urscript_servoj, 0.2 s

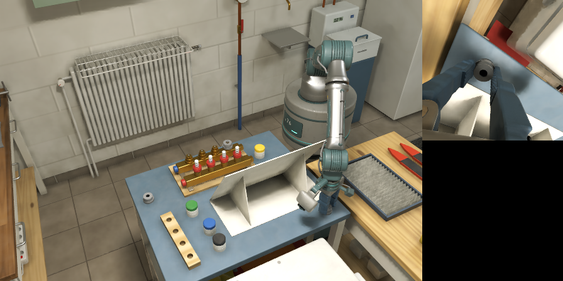R joints -54 54 79 0 47 130, 420 526 882, 0 -1 -100, 97 24 -1, 35. Torso joints 226. Base. Camera 1176 1174 1973, -34 -70 -63, -88 47 -5
servoj([-0.9349, 0.9426, 1.3758, -0.0046, 0.8286, 2.2640])
rq_move(155)
set_torso([0.226])
set_base([0.000, 0.000, 0.0000])

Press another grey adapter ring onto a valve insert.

servoj([-0.9330, 0.8878, 1.3859, -0.0041, 0.8656, 2.2703])
rq_move(183)
